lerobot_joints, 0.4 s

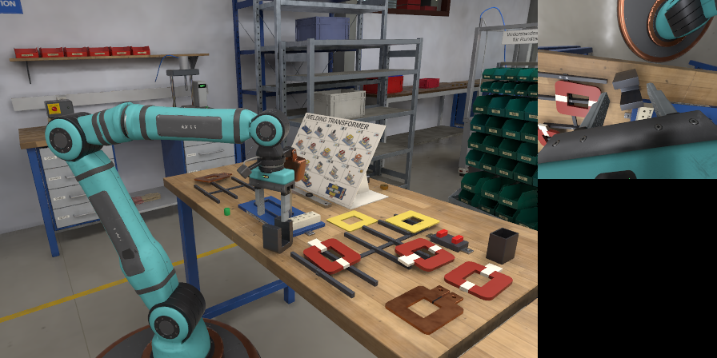R joints 63 -28 120 0 88 -66, 201 -274 108, 0 0 -100, -5 100 0, 66. Base. Camera -484 -850 495, 72 62 -31, 64 -77 -3
{"j1.pos": 62.9, "j2.pos": -28.3, "j3.pos": 120.2, "j4.pos": 0.0, "j5.pos": 88.1, "j6.pos": -66.0, "grip.pos": 60, "forward.pos": 0.0, "left.pos": 0.0, "turn_left.pos": 0.0}

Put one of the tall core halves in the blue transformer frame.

{"j1.pos": 63.5, "j2.pos": -28.4, "j3.pos": 125.0, "j4.pos": 0.1, "j5.pos": 83.5, "j6.pos": -66.6, "grip.pos": 60, "forward.pos": 0.0, "left.pos": 0.0, "turn_left.pos": 0.0}
